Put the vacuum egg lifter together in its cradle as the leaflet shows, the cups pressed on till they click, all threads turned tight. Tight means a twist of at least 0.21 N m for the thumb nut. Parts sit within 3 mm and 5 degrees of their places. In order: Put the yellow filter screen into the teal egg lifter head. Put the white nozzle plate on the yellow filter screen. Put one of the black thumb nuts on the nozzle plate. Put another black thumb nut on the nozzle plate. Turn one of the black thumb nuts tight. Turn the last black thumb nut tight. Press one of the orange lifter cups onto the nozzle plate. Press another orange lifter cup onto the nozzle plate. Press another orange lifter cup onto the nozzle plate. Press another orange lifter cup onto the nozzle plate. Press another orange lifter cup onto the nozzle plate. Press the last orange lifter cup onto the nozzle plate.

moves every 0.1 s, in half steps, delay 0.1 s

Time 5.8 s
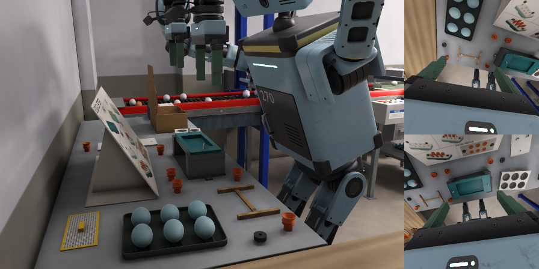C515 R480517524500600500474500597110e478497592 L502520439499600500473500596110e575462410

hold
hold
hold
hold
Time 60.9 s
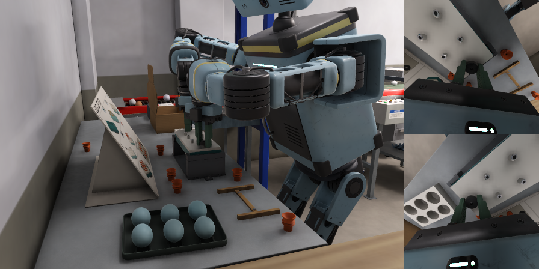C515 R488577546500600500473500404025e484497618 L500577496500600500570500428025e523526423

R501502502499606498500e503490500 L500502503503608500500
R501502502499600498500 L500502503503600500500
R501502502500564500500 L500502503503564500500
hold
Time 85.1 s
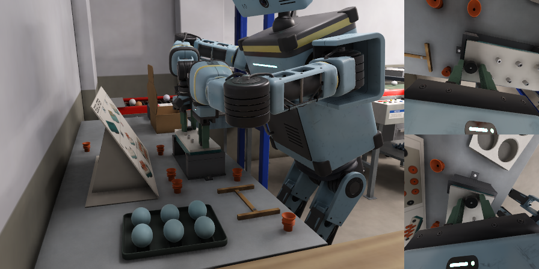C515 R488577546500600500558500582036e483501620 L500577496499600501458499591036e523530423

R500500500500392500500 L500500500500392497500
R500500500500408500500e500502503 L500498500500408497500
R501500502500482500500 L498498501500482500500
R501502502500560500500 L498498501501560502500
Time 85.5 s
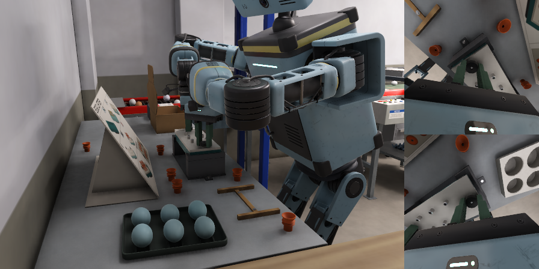C515 R488577546500600500508500600025e483502620 L500577496500600501418500557025e523531423

R501502502500600500500e500494497 L498498501501600502500e499488498
R501502502500606500500 L498498501501608502500
R501502502500608500500 L497498502501608502500
R501502502500608500500e500496497 L497498502501608502500
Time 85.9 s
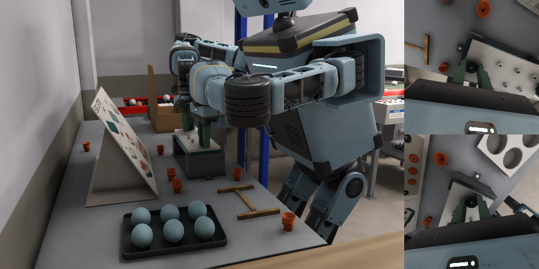C515 R488577546500600500574500567025e483501620 L500577496501600500480500598025e523529423

R500502500499608498500 L497498502501608502500
R500502500499608498500e501492502 L498498504502608503500
R500502500499608498500 L498500504502608503500
R500502500500608500500e500490497 L498500504503610500500
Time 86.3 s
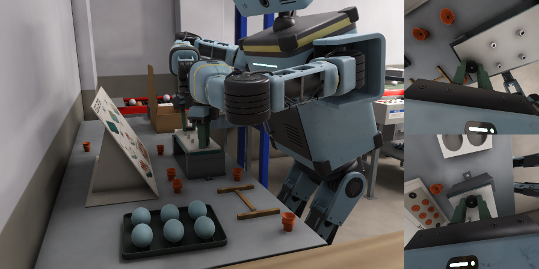C515 R488577546500600500600500493025e483500620 L500577496500600500556500583025e523528423

R500502500500606500500 L498498504503608500500
R500502500499608498500 L498498504503608500500e500490497
R500502500499608498500 L498500504503608500500
R500502500499606498500e502490499 L499500506503608500500
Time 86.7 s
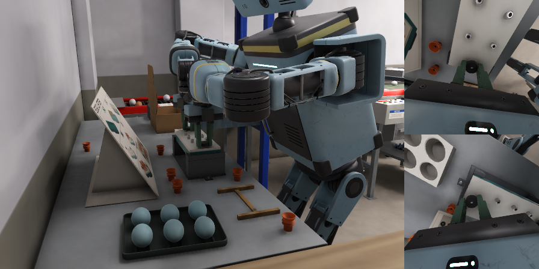C515 R488577546500600500565500424025e483499619 L500577496500600499598500519025e523527423

R500502500499608498500 L499500506503608500500
R500502500499608498500 L499500506504608499500
R498502501499608498500 L499500506504608499500e502490499
R498502501500600500500 L501500504502600499500
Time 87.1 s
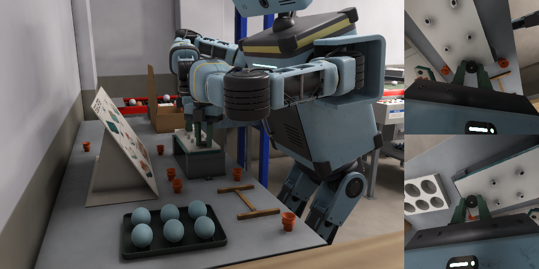C515 R488577546500600500502500400025e484497619 L500577496500600500587500451025e523526423

R498502501500566500500 L501500504502564499500
L501500504502524499500
L501500504502506499500
R501502502500506500500
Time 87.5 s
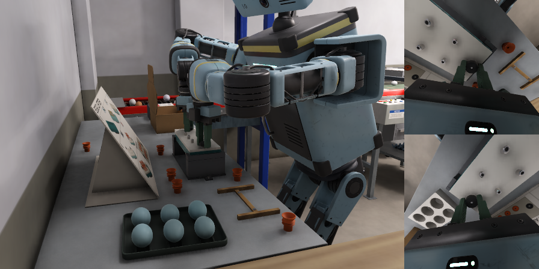C515 R488577546500600500466500406025e484497619 L500577496500600500562500422025e523525422

hold
hold
R500502500500528500500e500492497 L501500504502524499500
R500502500500548500500 L501500504502546499500
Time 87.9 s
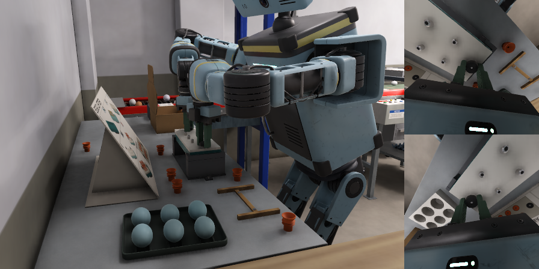C515 R488577546500600500463500407025e484497619 L500577496500600500561500421025e523525422

R501502502500540500500 L501500504502536499500
hold
hold
R498502501
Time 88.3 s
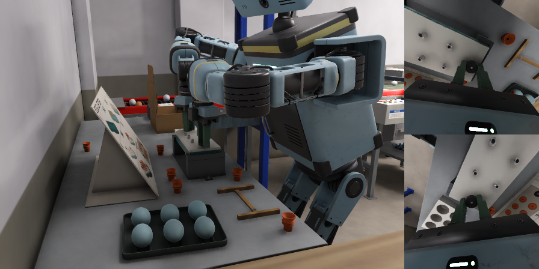C515 R488577546500600500446500416025e484496618 L500577496500600500544500410025e523525422

R498502501499510498500 L501500504502506499500
R498502501499530498500 L501500504502526499500
R498502501500548500500 L501500504500544500500
R498502501500538500500 L501500504500534500500
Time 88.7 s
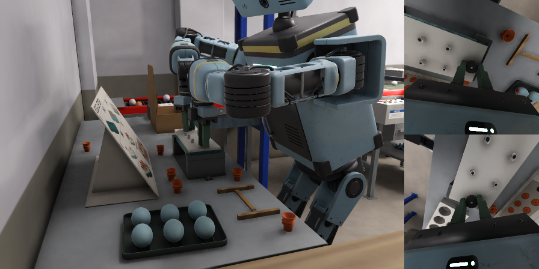C515 R488577546500600500436500423026e484496618 L500577496500600501532501405025e523525422

R498502501500518500500
hold
hold
R500502500500530500500 L501498504500526500500
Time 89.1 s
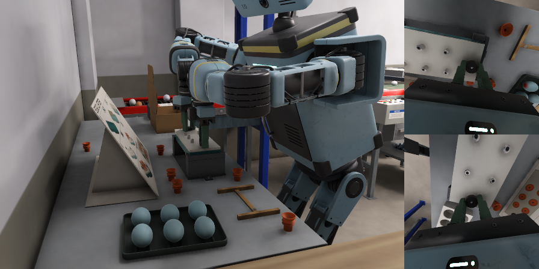C515 R488577546500600500428500431026e484496618 L500577496500600500522501402025e523525422

R500500500500550500500e501492502 L501500504500546500500
R500500500500538500500 L501498504500536500500
R498500501500516500500
hold
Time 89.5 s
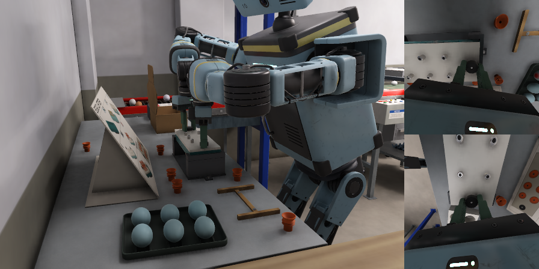C515 R488577546500600500414500450027e484495618 L500577496500600500500500400025e523525422

hold
R500500500498500501510 L501498504502500499511
R500500500498494501509 L501498504502492499500
R500500500500460500500 L501500502500458500500
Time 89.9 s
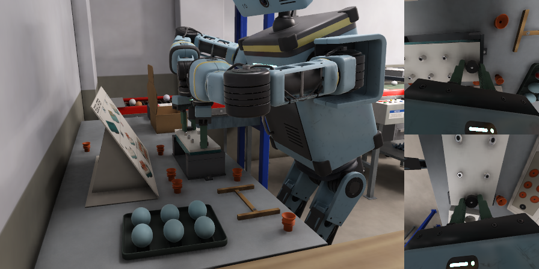C515 R488577546500600500414500449034e484495618 L500577496500600501500501400036e523525422

R500500500500424500500e500502503 L502502499500424500500
R500500500500406500500 L499500498499406498500e499500498
R500500500501402502500 L500500500499402498500
R500500500500402500500 L500498500500404500500
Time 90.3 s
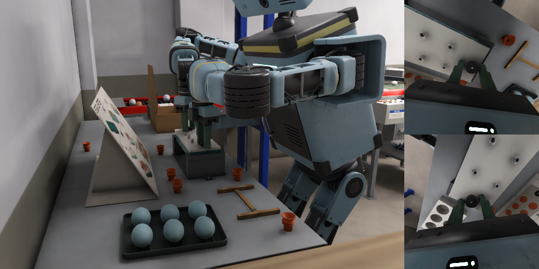C515 R488577546500600500461500408036e484496618 L500577496500600501560500420036e523525423

R500500500500404500500e499506506 L500500500500404500500
R500500500500404500500 L500500500499402498500
R500500500500402500464 L500500500499402498464
R500502500500404500500e498504501 L500502500500404500500e499502498
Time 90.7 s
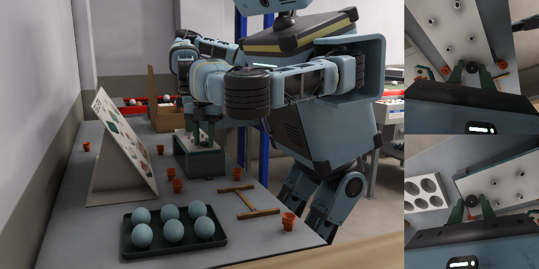C515 R488577546500600500523500403036e484498619 L500577496500600501596500471036e523526423

R500498500498418501500 L500500500500418500500
R501498502500484500500 L498500501500484500500
R501498502500556500500 L498500501500558500500
R500498500500594500500e502490496 L500500500500594500500
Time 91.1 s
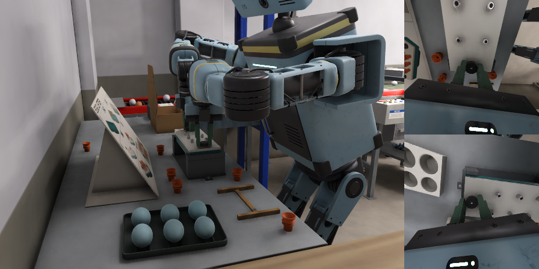C515 R488577546500600500544500410027e483499619 L500577496500600501600500493025e523527423

R498500501500602500500 L500500500500602500500
R497500500500604500500 L498500501501604502500
R497500502500598500500e502492499 L498500501501598502500
R498500501500562500500 L498500501501562502500
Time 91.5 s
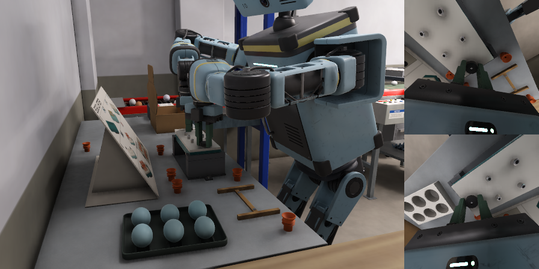C515 R488577546500600500474500404027e484497619 L500577496500600500571500429025e523526423

L498500501501526502500
R498500501500506500500
L497500502500506500500
hold
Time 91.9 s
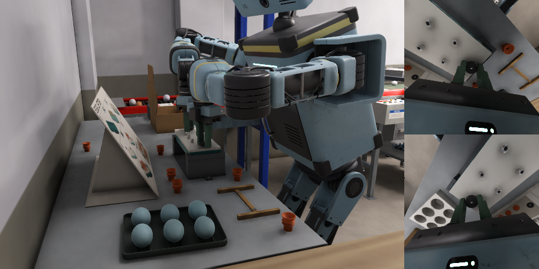C515 R488577546500600500464500407026e484497618 L500577496500600500564500423025e523526422

hold
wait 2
R498500501500502500512 L498500501501504502513
hold
L498500501
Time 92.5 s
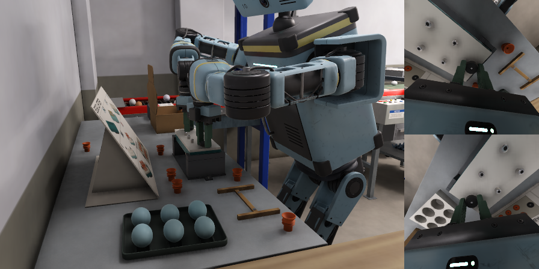C515 R488577546500600500463500407029e484497619 L500577496500600501562501422033e523526423

hold
hold
hold
R500476500 L500476500
R496454501500498500500 L501452494
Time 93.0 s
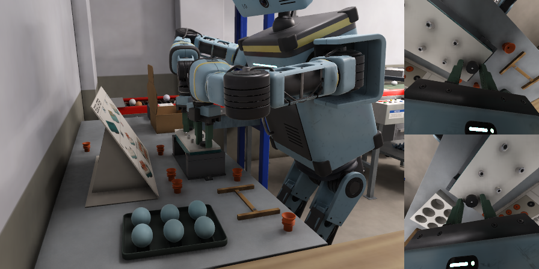C515 R488577546500600500463500407038e484496619 L500576496500600501562501421038e523525422

R467458503500490500500 L503442468e517460472
R436484506500484500506 L506446438
R414512505500480500500 L504454412
R405534507500478500500e491524494 L503464402499500498500
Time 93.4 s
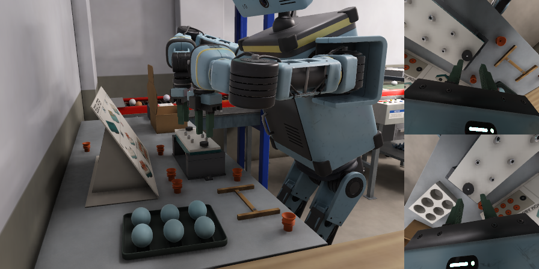C515 R481570547500600500469500405044e485495621 L501565490499600501562501421038e527519417

R410552508501476502500 L504468396
R425558507501478502500 L504466396
R455556504500486500500 L505468398
R480544500500492500500 L504464399
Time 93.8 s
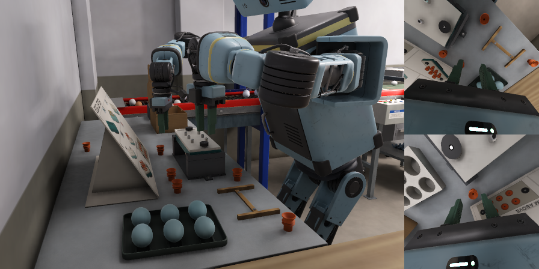C515 R461581549501600500486500401044e482503618 L502557465500600501562501421038e545516400

R496528501 L507464400
R500516500 L507464400
L509464403e561488471
L509466410e557486476
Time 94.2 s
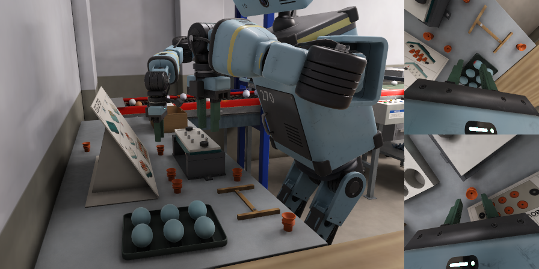C515 R460586549501600500489500401044e481505617 L503550446500600501562501421038e556515393

R501500502 L510474430
L508482454
R501504502500500500500 L505494476
hold
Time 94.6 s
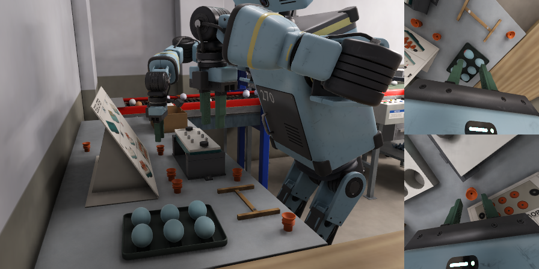C515 R460586549501600500488500401044e481505617 L505544430500600501562501421038e567513389

hold
hold
hold
R500516500
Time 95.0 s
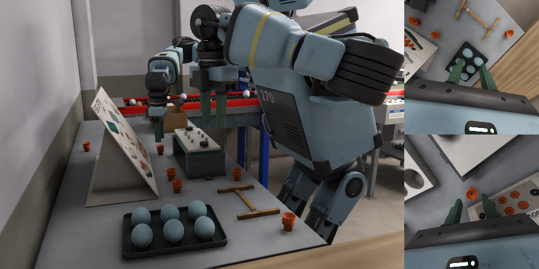C515 R460586549500600500488500401044e481505618 L505544429500600501562501421038e567513389

R502532499
R502540499
R499538498
R500534500
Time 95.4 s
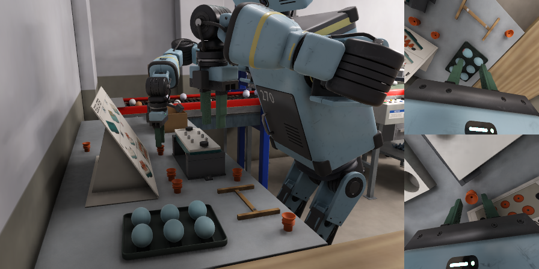C515 R460593549500600500488500401044e480509616 L505544429500600501562500421038e567513389

R500528500
R500520500e497502492
R500510500e498496494
Re500498500 L500500500
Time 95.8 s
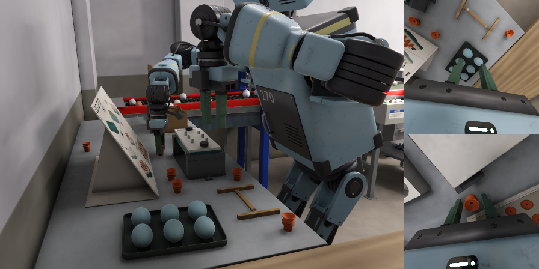C515 R460598549500600500488500401044e480511615 L505544430500600501562500421038e566513389

hold
hold
hold
R500500500500500500460
R500500500500500500460
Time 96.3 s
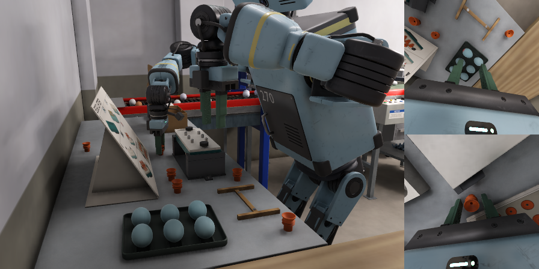C515 R460598549500600500488500401044e480511615 L505544430500600501562500421038e566513389

R500500500500500500463
hold
hold
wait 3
R500476500
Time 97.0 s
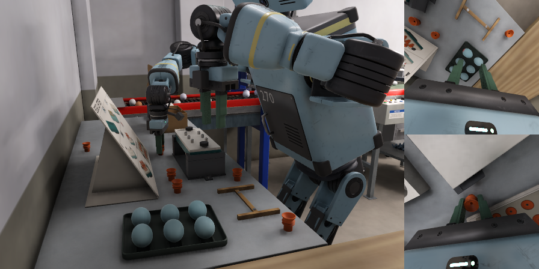C515 R460598549500600500488500401028e480511615 L505544430500600501562500421038e566513389

R502450499500498500500
R503432490500490500500
R506428478500482500500
R513422458500472500500
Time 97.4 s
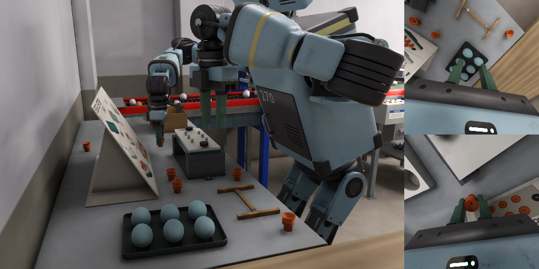C515 R461587547500600500493500400028e481507616 L505544430500600501562500421038e566513389

R522426440502466499500
R531430429500464500500e495458444
R539438423500464500500e495464441
R548444424500464500500e497470440
